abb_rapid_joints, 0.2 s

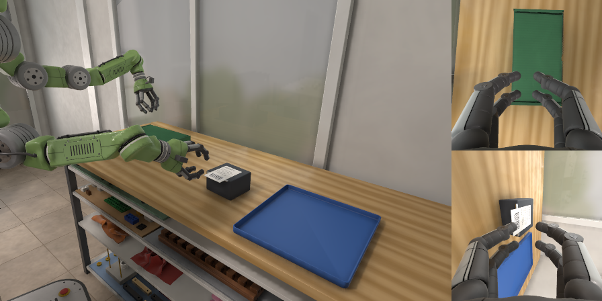R joints 40 -40 72 67 71 -73 -39, 545 -367 147, 87 15 -47, 47 8 88, 30, tips 19 -23 146, 18 23 147, -18 22 147, -18 -23 147. L joints 16 40 31 37 76 -136 58, 667 264 180, 11 -39 -91, -96 -27 0, 20, tips 19 18 147, 18 -18 147, -18 -17 146, -18 18 147. Torso joints 733. Base. Camera 95 -1063 508, 58 73 -36, 79 -61 3
T_ROB_R: MoveAbsJ [40.5,-39.5,72.5,67.4,70.6,-73.0,-38.9], vmax, fine, tool0;
T_ROB_R: g_MoveTo 30.1;
T_ROB_R: Set_thumb [18.5,-23.1,146.4];
T_ROB_R: Set_index [18.4,23.0,146.6];
T_ROB_R: Set_middle [-18.4,22.4,146.5];
T_ROB_R: Set_ring [-18.4,-22.8,146.6];
T_ROB_L: MoveAbsJ [16.4,40.0,31.1,37.3,76.3,-135.9,57.8], vmax, fine, tool0;
T_ROB_L: g_MoveTo 19.9;
T_ROB_L: Set_thumb [18.8,18.1,146.9];
T_ROB_L: Set_index [18.4,-17.8,146.6];
T_ROB_L: Set_middle [-18.4,-17.5,146.3];
T_ROB_L: Set_ring [-18.4,17.9,146.6];
Set_torso [732.7];
Set_base [0.0,0.0,0.0];

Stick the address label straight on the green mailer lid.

T_ROB_R: MoveAbsJ [40.5,-38.6,70.5,66.9,72.1,-71.1,-41.6], vmax, fine, tool0;
T_ROB_R: g_MoveTo 30.2;
T_ROB_R: Set_thumb [18.5,-23.4,147.1];
T_ROB_R: Set_index [18.4,23.0,146.9];
T_ROB_R: Set_middle [-18.4,22.5,147.2];
T_ROB_R: Set_ring [-18.4,-23.1,146.7];
T_ROB_L: g_MoveTo 20.0;
T_ROB_L: Set_thumb [18.8,18.3,146.9];
T_ROB_L: Set_index [18.4,-18.1,146.7];
T_ROB_L: Set_middle [-18.4,-17.6,146.7];
T_ROB_L: Set_ring [-18.4,17.6,146.7];
Set_base [0.0,-0.1,0.0];
